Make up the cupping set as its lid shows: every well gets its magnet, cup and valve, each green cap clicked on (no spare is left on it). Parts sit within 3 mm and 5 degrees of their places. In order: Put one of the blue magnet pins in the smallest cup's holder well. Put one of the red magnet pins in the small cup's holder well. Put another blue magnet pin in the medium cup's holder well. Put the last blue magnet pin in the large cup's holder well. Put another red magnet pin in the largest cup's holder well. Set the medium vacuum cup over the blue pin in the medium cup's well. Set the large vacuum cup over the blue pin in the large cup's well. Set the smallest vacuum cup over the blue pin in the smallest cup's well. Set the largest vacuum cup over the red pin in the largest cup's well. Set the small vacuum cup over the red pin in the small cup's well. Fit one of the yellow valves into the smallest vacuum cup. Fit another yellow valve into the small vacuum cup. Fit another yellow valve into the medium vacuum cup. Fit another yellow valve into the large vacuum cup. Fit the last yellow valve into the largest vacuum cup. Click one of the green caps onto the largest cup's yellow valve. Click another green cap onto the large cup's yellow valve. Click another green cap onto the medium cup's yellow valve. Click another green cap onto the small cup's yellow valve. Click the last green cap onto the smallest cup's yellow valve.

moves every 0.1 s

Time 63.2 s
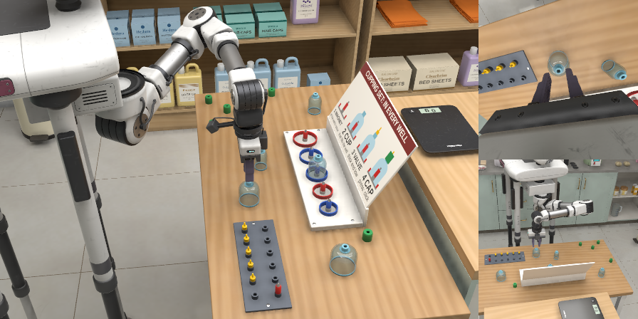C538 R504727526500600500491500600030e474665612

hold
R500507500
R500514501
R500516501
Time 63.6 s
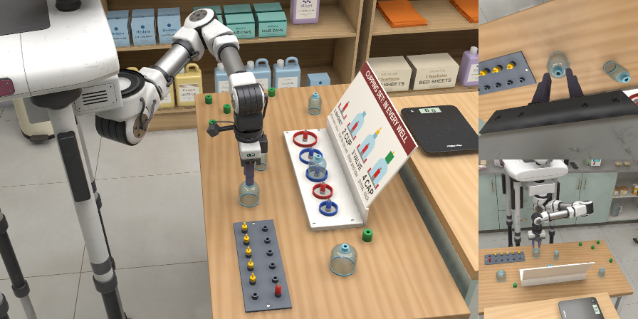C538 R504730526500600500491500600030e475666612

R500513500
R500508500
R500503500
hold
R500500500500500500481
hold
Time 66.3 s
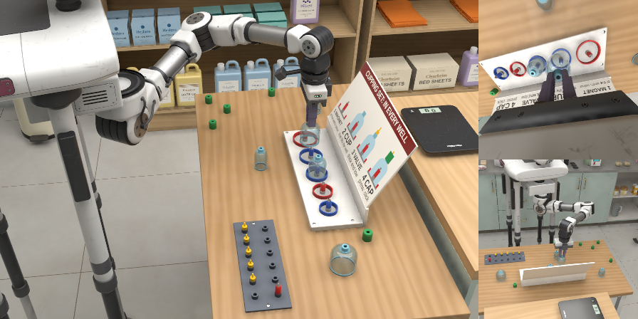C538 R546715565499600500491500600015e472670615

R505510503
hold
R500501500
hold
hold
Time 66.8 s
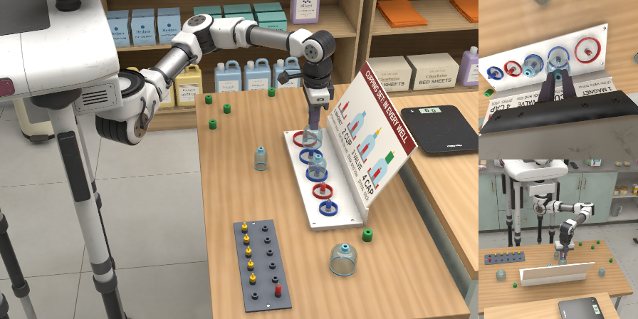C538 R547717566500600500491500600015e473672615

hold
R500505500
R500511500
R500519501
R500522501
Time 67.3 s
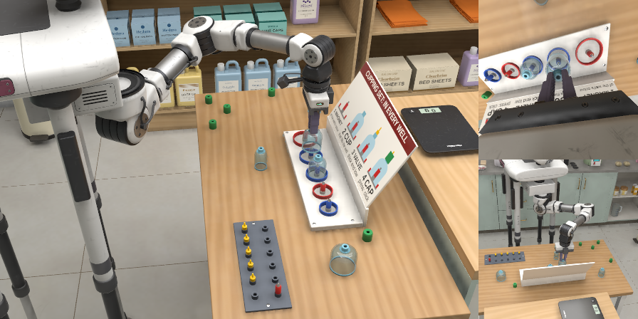C538 R547722566500600500491500600015e473674615

R500519500
R500514500
R500510500
R500508500
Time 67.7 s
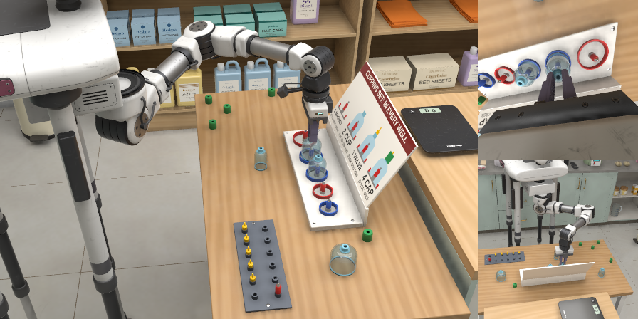C538 R547728566500600500491500600015e473677616

hold
R500501500
R500500500
hold
R500500500500500500510
hold
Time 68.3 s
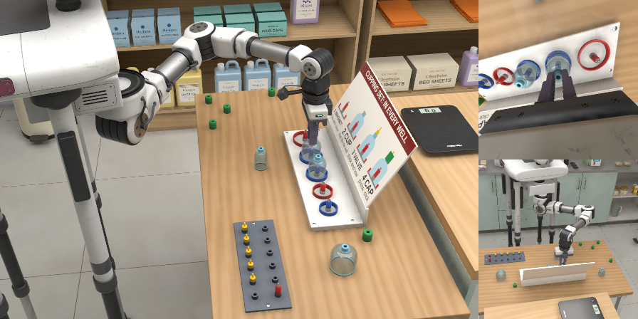C538 R547729566500600500491500600015e473677616

hold
hold
R500499500
R500495500
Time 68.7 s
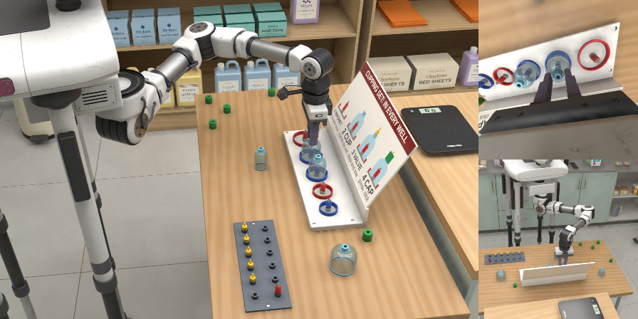C538 R547729566500600500491500600025e473677616

R498489499500500500505
R488484498
R476482497
R463484495
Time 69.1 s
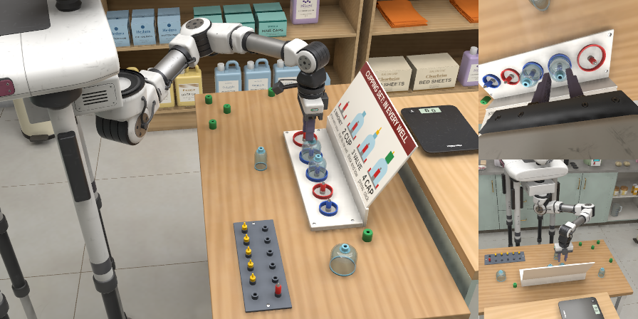C538 R542723565500600500491500600030e469674617

R455488494e470491512
R452494493e468493512
R452499493e468496511
R456506493
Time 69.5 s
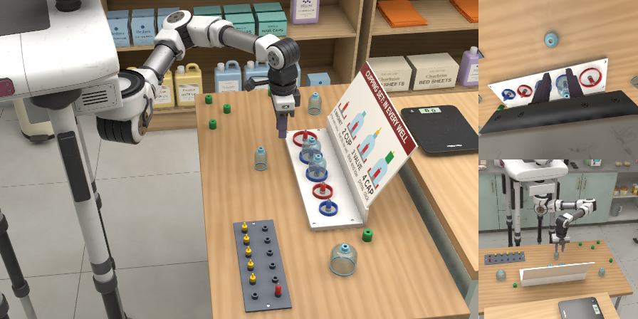C538 R523720563501600500491500600030e456672622

R463512494
R476515496
R487515498
R495510500
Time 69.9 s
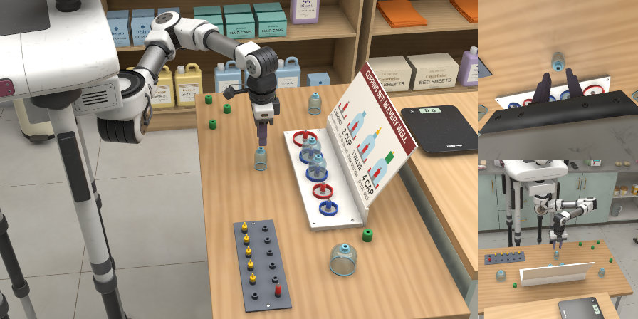C538 R513725561501600500491500600030e449674625

hold
hold
R501500500
hold
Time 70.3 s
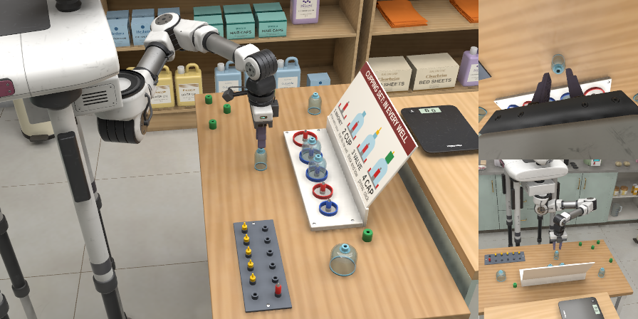C538 R512727561500600500491500600030e449675625

hold
hold
R500507500
R500514500
R500517500
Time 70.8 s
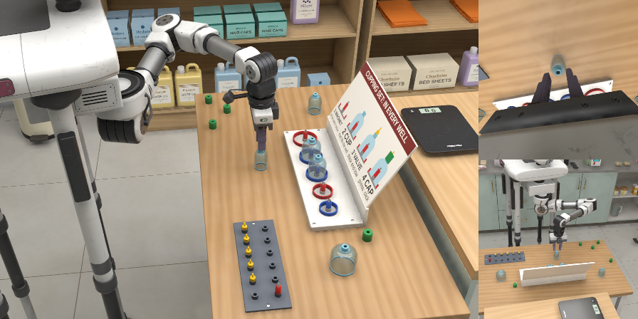C538 R512729561500600500491500600030e449676625

R500514500
hold
R500502500
hold
R500500500500500500481
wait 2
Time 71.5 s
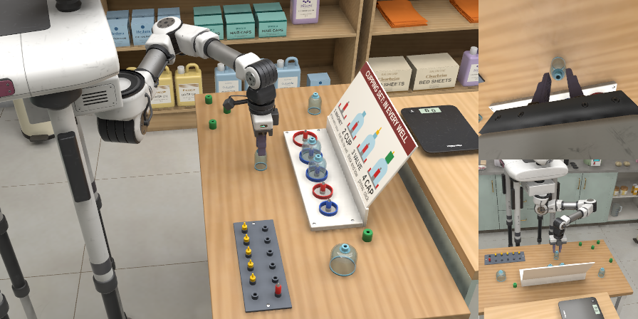C538 R512733561500600500491500600030e449678626

hold
hold
hold
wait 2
R500496499
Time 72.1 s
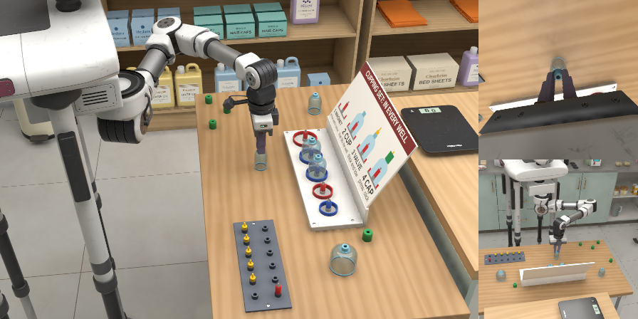C538 R512733561500600500491500600015e449678626

R501488499
R505478494
R512469485
R521466475
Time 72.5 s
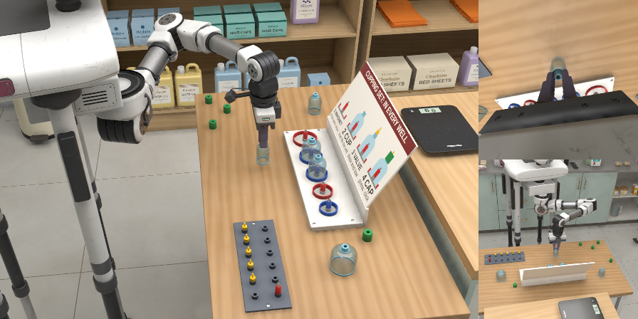C538 R514725558500600500491500600015e453673624

R528469467
R532476462
R534481459
R534486458
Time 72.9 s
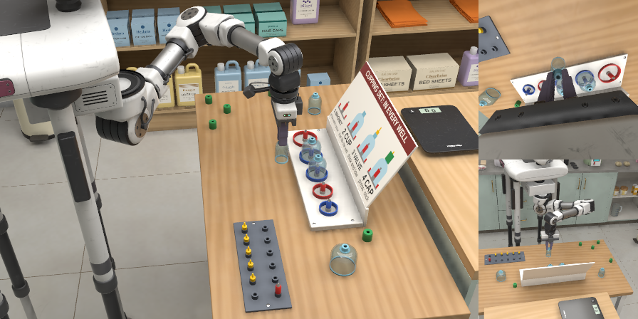C538 R527714543500600500491500600015e472665613

R535489458
R535493458
R536497458
R535503459
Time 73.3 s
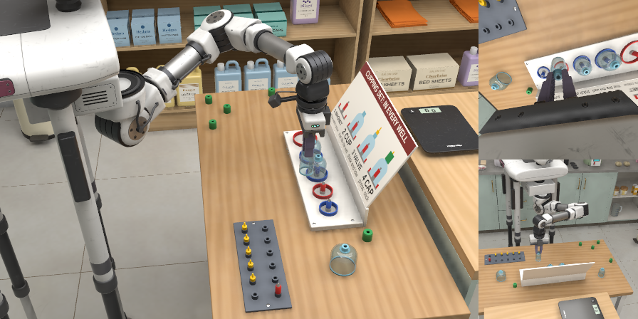C538 R542711526499600500491500600015e489662598

R532509461
R525514470
R516517482
R508514492
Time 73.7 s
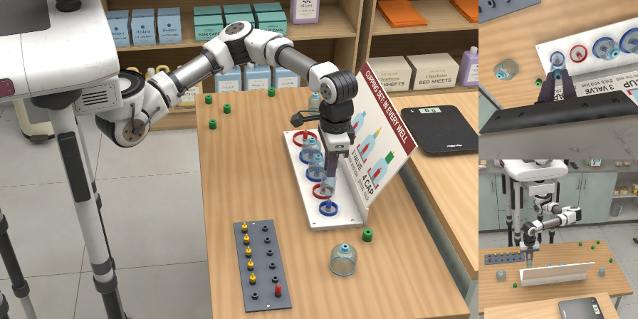C538 R552715513500600501491499600015e500665586

R503507498
R500502500
hold
hold
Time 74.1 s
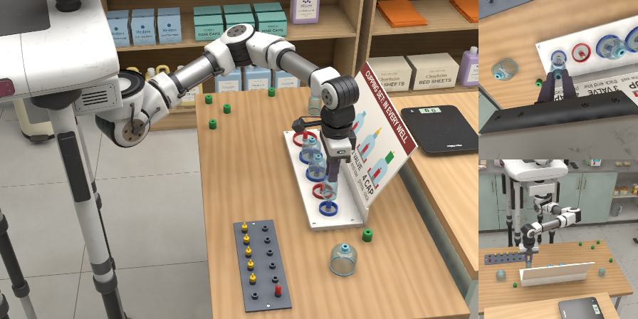C538 R553718512500600500491500600015e500666585

hold
R500505501
R500511501
R500519501
R500522500
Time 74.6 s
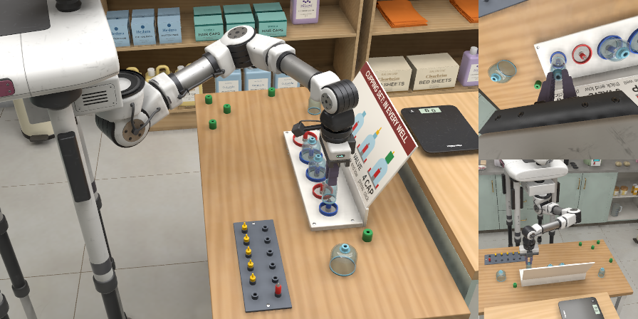C538 R553722513500600500491500600015e501668586

R500520500
R500514500
R500510500
R500507500
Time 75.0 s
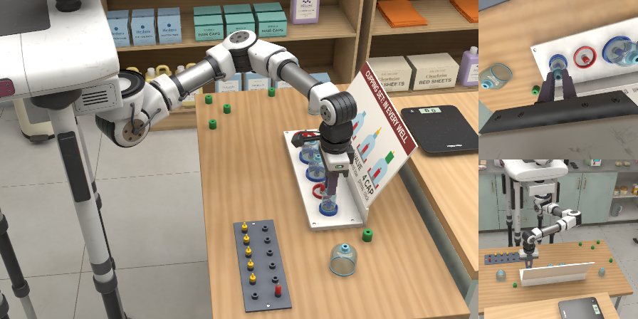C538 R553728513500600500491500600015e501671587

R500504500
hold
R500501500
hold
R500501500500500500510
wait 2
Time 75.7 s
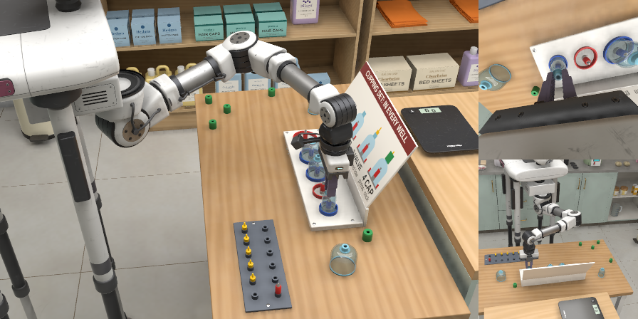C538 R553729513500600500491500600016e501671587

hold
hold
hold
R500499500
R500493499
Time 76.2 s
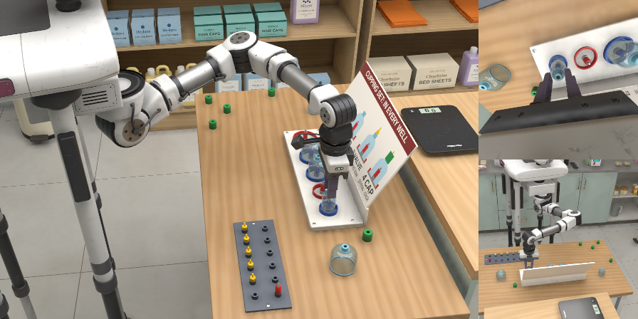C538 R553729513500600500491500600025e501671587

R500486496500500500505
R501481482
R503481467
R503484454
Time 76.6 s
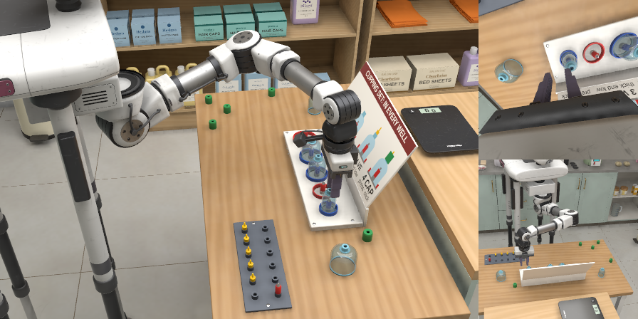C538 R554722503500600500491500600031e504668581

R503489448
R504494445499500500500
R504500445
R504507448
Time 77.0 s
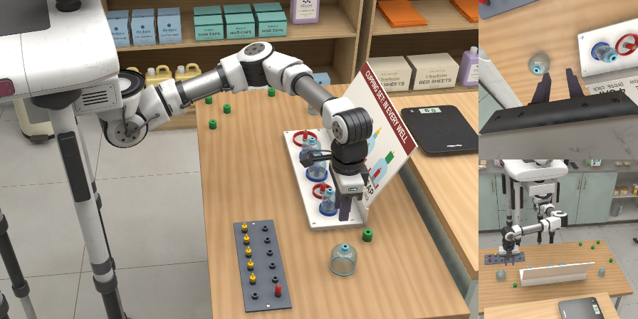C538 R555720481500600500491500600030e511667562

R503513454500500500500
R502517469
R501517484
R501511495
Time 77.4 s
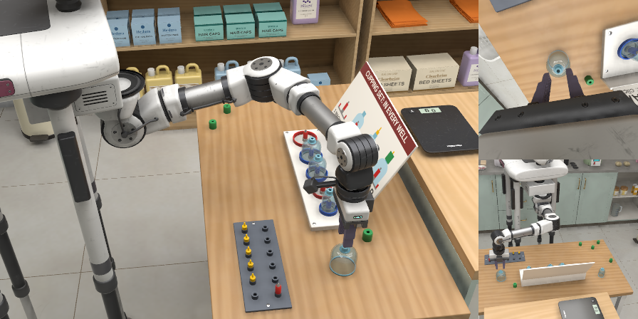C538 R556727469500600500491500600030e514671550

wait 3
R500500500
hold
hold
R500507500
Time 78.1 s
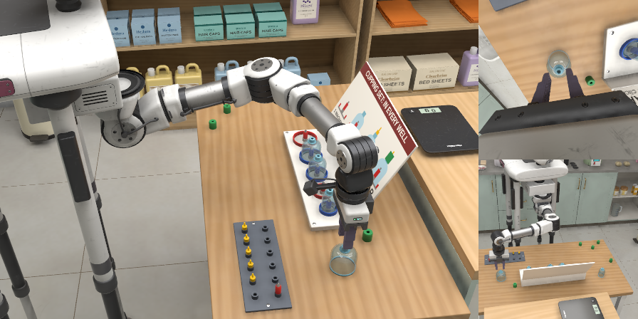C538 R556727469500600500491500600030e515671550

R501514501
R501516501
R501512500
R500507500
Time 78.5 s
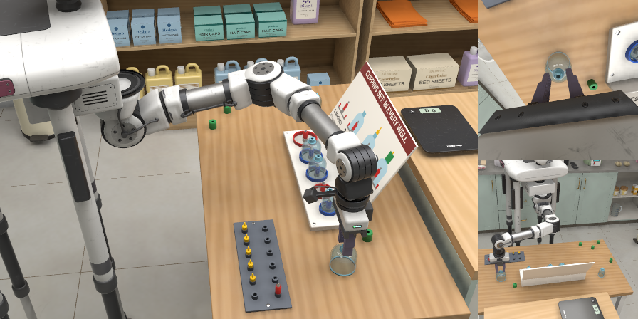C538 R556733469500600500491500600030e515674550

hold
hold
R500499500500500500481
hold
hold
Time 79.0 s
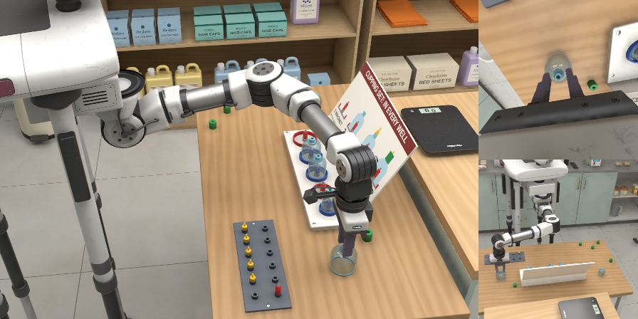C538 R556733470500600500491500600030e515674550

hold
hold
hold
R500499500
R500493500500500500496
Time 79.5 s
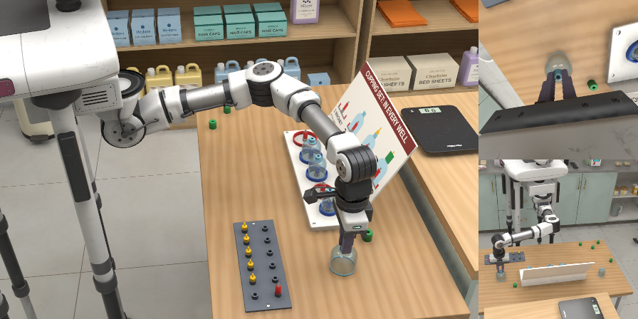C538 R556733470500600500491500600015e515674550

R500484502
R499471512
R498463523
R496463535
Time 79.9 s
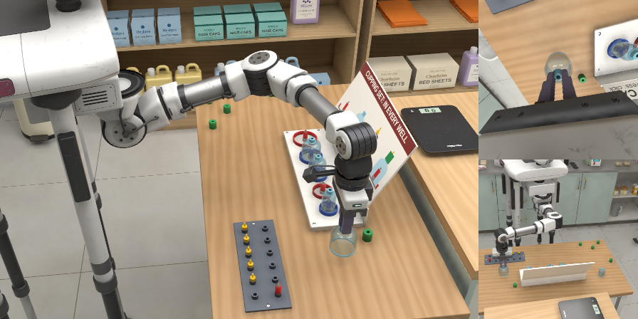C538 R556720476500600500491500600015e513669554

R495469543e486481536
R495476549e483484541
R495480552
R495484553
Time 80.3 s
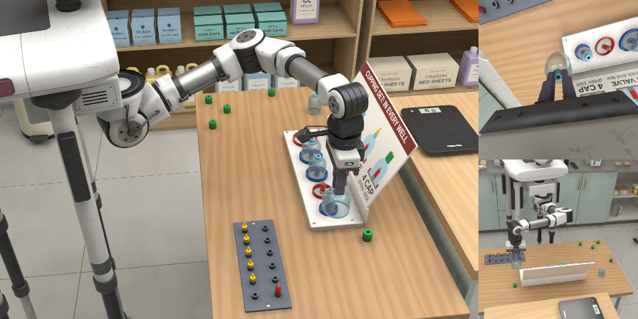C538 R554711494500600500491500600015e507662570

R495487553
R495490554
R495492555
R495494555
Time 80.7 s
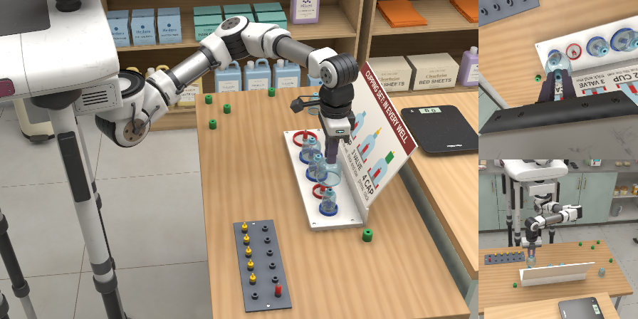C538 R551706519500600499491501600015e497661587

R495495555
R495496555
R495498555
R494500555
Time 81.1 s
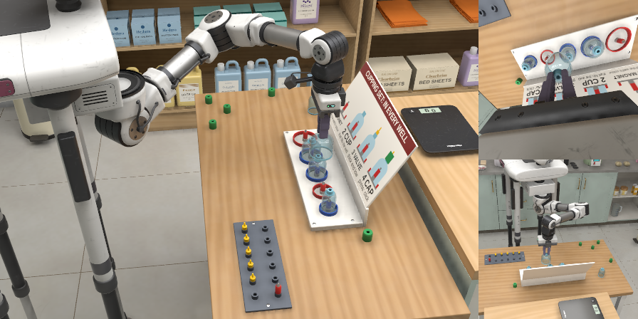C538 R549705542500600499491501600015e486663601

R495501555e470502526
R495503555e470503524
R495505555
R495508555
